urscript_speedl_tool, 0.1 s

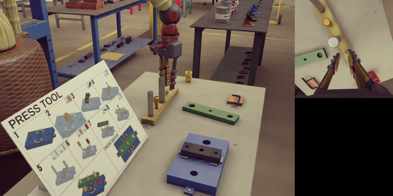R 80 485 1119, 0 100 -1, -66 0 75, 28. Base. Camera 567, -1 44 90, 100 1 0

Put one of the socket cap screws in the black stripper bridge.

speedl(in_tool([-0.002, 0.017, 0.033, 0.00, 0.00, -0.08]), a=5)
rq_move(201)
set_base([0.000, 0.000, 0.00])
